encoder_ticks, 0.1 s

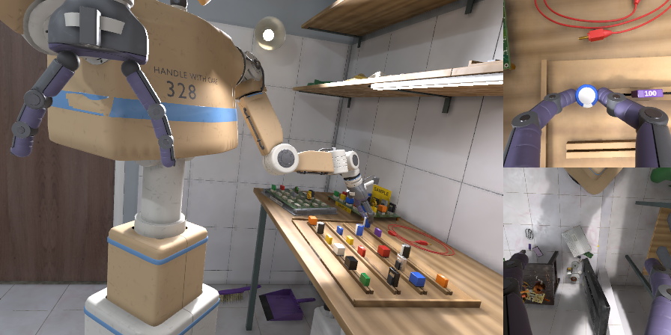R joints 150 59 -121 144 -81 34 129, 241 -342 1139, 0 0 -100, 77 64 0, 126, tips 0 -74 146, 0 74 147. L joints 27 3 50 79 27 -65 48, 415 612 852, 40 32 -86, 62 -78 -1, 19, tips 0 18 145, 0 -17 146. Torso joints 590. Base. Camera 546 -554 1204, -47 86 -19, 86 49 11
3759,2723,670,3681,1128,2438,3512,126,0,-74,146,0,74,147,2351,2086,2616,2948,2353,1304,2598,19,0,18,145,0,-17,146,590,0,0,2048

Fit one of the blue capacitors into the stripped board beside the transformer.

3760,2723,670,3681,1128,2438,3513,126,0,-74,146,0,74,147,2346,2095,2589,2975,2381,1271,2594,4,0,-2,136,0,13,131,590,0,0,2048
